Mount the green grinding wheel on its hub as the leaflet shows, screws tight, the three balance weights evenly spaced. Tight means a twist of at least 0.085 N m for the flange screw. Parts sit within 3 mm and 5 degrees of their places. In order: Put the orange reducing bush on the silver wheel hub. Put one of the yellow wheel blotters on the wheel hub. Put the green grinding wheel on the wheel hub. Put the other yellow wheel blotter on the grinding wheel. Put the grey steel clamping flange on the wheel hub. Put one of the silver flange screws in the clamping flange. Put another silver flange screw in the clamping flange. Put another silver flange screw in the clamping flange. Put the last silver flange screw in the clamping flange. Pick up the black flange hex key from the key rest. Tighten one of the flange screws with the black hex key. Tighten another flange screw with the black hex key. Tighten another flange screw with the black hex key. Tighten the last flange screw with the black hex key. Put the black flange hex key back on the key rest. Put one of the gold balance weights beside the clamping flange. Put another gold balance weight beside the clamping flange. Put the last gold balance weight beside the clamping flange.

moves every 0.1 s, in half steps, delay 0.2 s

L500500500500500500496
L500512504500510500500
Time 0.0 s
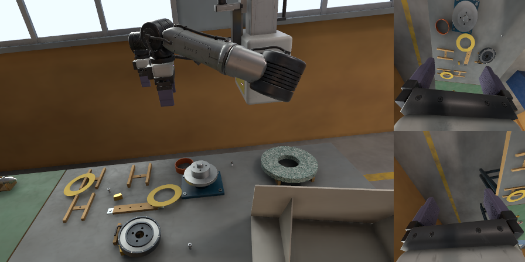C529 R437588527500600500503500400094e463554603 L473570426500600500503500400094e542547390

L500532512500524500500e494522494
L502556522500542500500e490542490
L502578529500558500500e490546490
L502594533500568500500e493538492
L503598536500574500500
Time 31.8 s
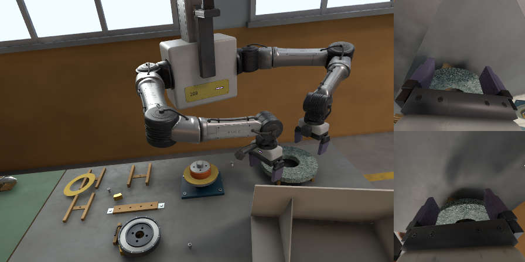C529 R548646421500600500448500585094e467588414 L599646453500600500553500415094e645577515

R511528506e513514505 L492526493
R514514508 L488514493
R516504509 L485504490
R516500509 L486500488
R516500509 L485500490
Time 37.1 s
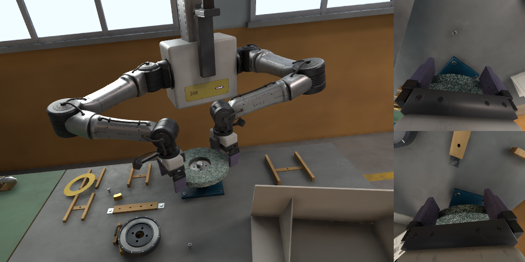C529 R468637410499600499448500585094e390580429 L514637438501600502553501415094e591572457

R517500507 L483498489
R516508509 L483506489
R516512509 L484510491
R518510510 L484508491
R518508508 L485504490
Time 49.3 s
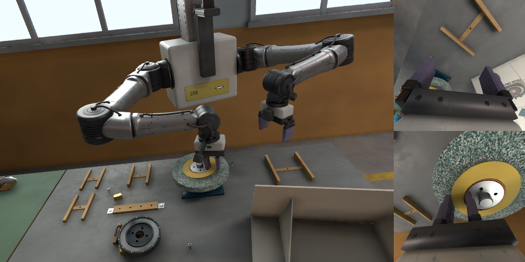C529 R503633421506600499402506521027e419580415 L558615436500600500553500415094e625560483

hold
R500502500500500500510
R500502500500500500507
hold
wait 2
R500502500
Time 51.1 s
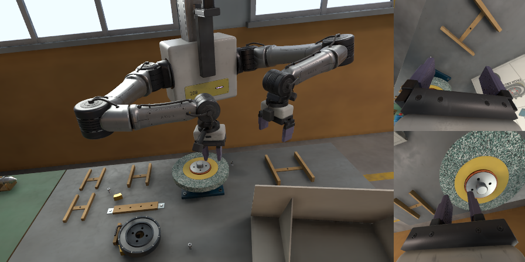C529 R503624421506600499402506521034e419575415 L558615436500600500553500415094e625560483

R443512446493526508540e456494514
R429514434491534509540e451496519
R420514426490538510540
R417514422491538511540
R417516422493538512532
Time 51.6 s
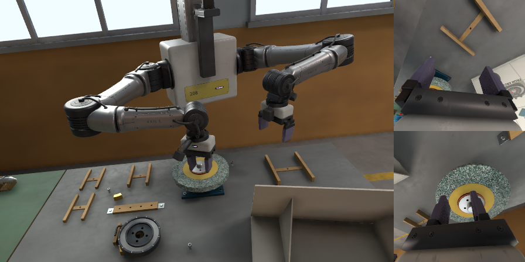C529 R490627409499600493409502541049e411575417 L558615436500600500553500415094e625560483

R417518422493538512500
R416516424492538514500
R416516424494538515500e479500509
R418516425497538514500e487498507
R418516425497538514500e494500503
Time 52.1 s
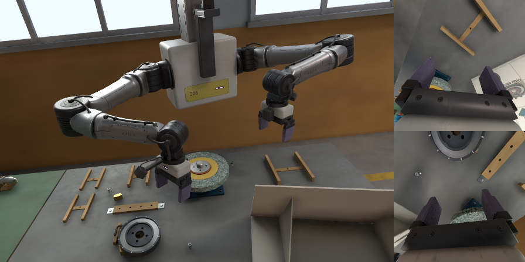C529 R468631388485598489429496570085e400576422 L558614436500600500553500415094e625560483

R417518427497538514500e500504500
R423524432497536514500
R445532451499526511500
R469536474499516506500
R487526491
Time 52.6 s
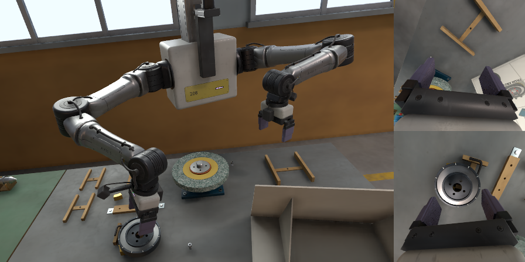C529 R447636369470595495457491590085e399577423 L558615436500600500553500415094e625560483

R496512498499502502500
hold
hold
hold
hold
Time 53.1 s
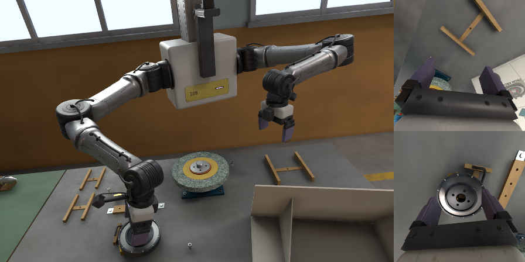C529 R444641367468595497462490592085e400579423 L558614436500600500553500415094e625560483

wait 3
R499512502
R496522503
R496524503
R497520501
R499516502
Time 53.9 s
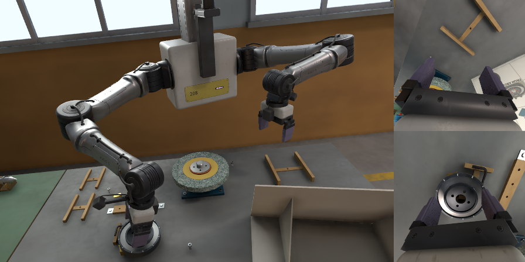C529 R444643368468595497461490592085e400580423 L558615436500600500553500415094e625560483

R499514502
hold
hold
R500500500500500500495
hold
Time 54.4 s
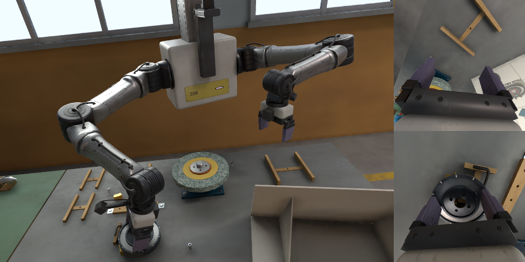C529 R443647368468595497461490592085e400582423 L558615436500600500553500415094e625560483

hold
hold
hold
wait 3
R504502500500500496500
R508502502502500492500
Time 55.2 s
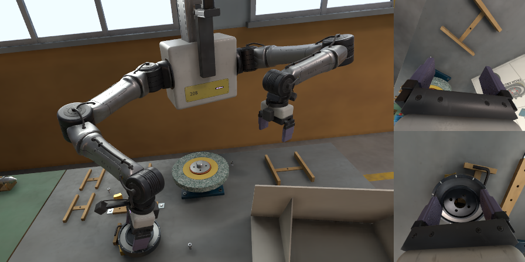C529 R443647368468595497461490592080e400582423 L558615436500600500553500415094e625560483

R511504506505502487500
R509506505508502482500
R505506503510502478500
R502506501510502478500
R502504501508502482500
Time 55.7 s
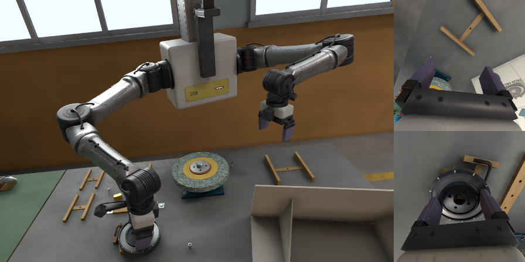C529 R445648369481598502461490592080e398583424 L558615436500600500553500415094e625560483

R500504500504502489500
hold
hold
R500502500500498500460
R500500500500498500460
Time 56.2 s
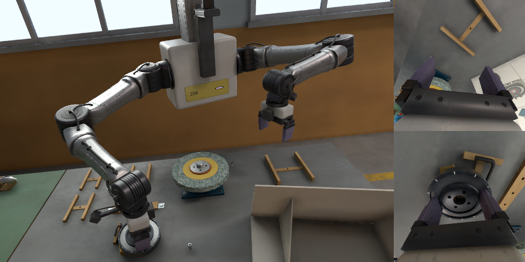C529 R446649369490599506462490592080e397584425 L558614436500600500553500415094e625560483

R500500500499500502460
R500502500497500501460
R500502500498500499490
R500500500500500500490
R500502500500500500490
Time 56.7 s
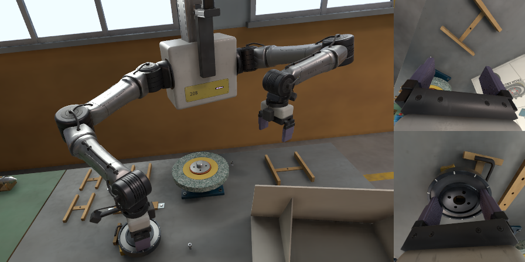C529 R446649369490599506461490592079e397584425 L558614436500600500553500415094e625560483

hold
hold
hold
hold
R500488500e497486501
R500474500
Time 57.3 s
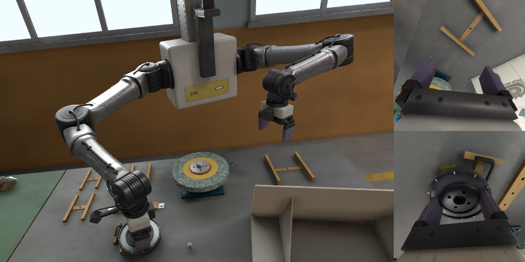C529 R446649369489599506461490592079e397584425 L558615436500600500553500415094e625560483

R504452497
R507434495
R518422505498496499500
R528428524499494497500
R540448547497492496500
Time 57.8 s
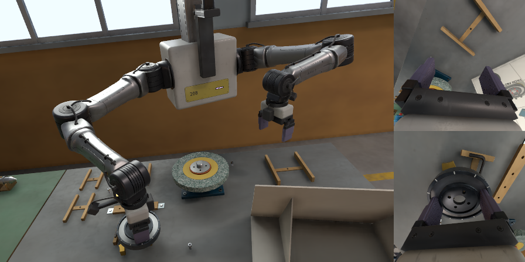C529 R447638370490599506460491591079e396579425 L558614436500600500553500415094e625560483

R550466562497492496500
R556472568499492497500
R559472567500492496500e502488496
R561474568498492495500e506486497
R560476570498492495500e507490495
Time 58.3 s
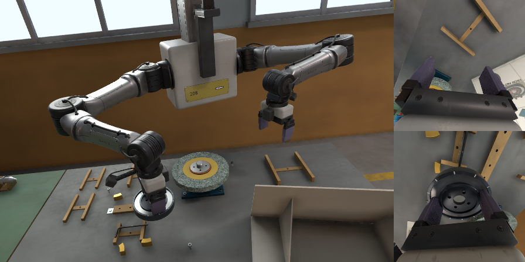C529 R459629384492600504454493589079e394577426 L558615437500600501553501415094e625560483

R560478570499492497500e515494490
R558476569499492497500e521494487
R558474569498492495500e523488488
R558476569498492495500
R558478569500490496500
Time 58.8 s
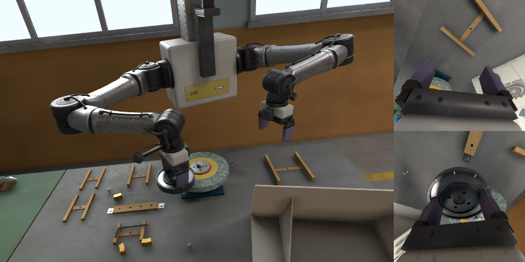C529 R474625403496600502448496585079e397575424 L558614436500600501553500415094e625560483

R557478566500492496500
R552484559499492497500
R544490549499494497500
R527504533
R514516517501498498500
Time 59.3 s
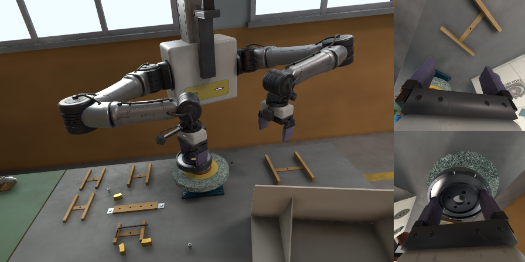C529 R488621420499600500441499581079e406573420 L558614436500600500553500415094e625560483

R504512505
R503502499
R501496498
hold
hold
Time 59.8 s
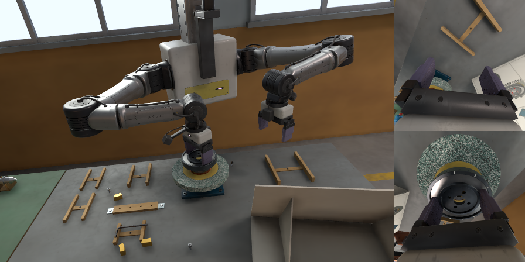C529 R491624424500600501440500580079e410575418 L558615436500600500553500415094e625560483

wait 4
R499498497
R499504497
R499506497
R501504498
R501504498497500501500
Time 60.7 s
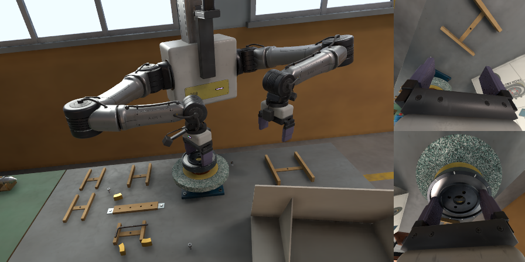C529 R491626424500600501440500580079e410576418 L558615436500600501553500415094e625560483

R501508498
R498512499500500500500
R498516499
R498512499
R501506498
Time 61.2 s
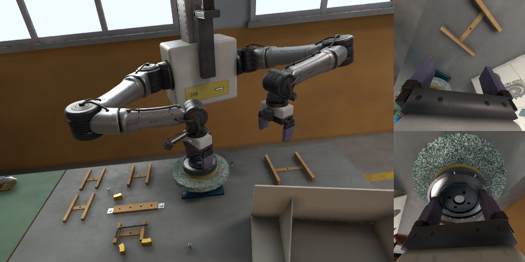C529 R491630423500600500440500580079e410578418 L558615436500600500553500415094e625560483

R501500498
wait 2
R500500500500500500510
R500500500500500500504
R500492500
R500474500
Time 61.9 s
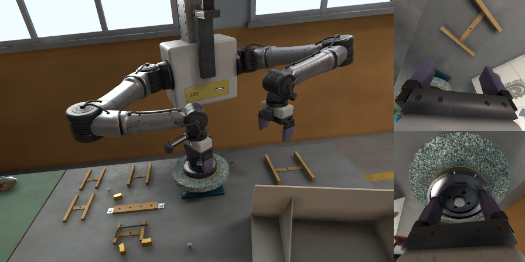C529 R491632423500600500440500580079e410579418 L558615436500600500553500415094e625560483

R500460500
R501448498500500500497
R499460497
R500480500500500500500
R499494502
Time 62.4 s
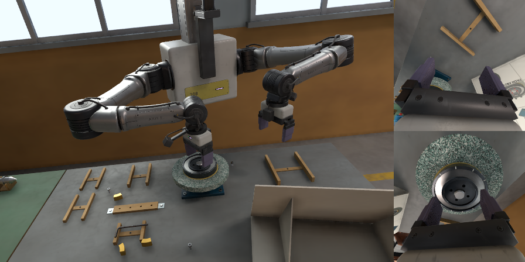C529 R491625423500600500441500580080e410576418 L558614436500600500553500415094e625560483

hold
hold
R500500500500500500503
hold
hold
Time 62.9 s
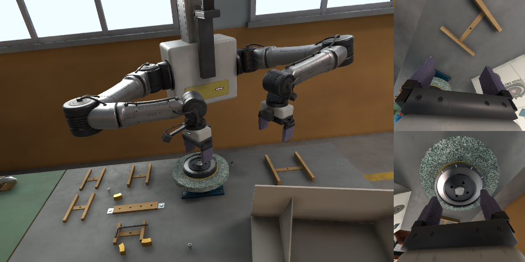C529 R491622423500600500441500580080e410575418 L558615436500600500553500415094e625560483

hold
hold
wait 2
R495496479500508500500 L485508506500518500460
R488494455500518500500 L470520513500538500460
R479490427500530500500 L453532520500558500460
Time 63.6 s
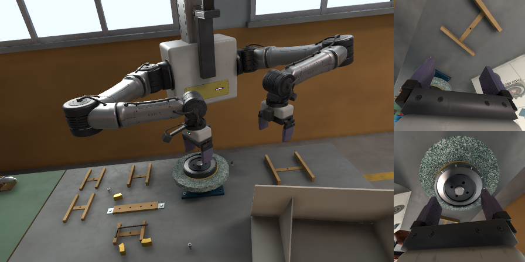C529 R491622423500600500441500580083e410575418 L558615436500600500553500415094e625560483

R473488408500538500500e479490509 L442538523500572500500
R471486395500542500500e487486507 L435542526499580502500
R471484391500544500500 L434542528499582502460e461518463
R471484391500544500500 L437542527500582500460
R473486391498544499500 L435542526500582500460
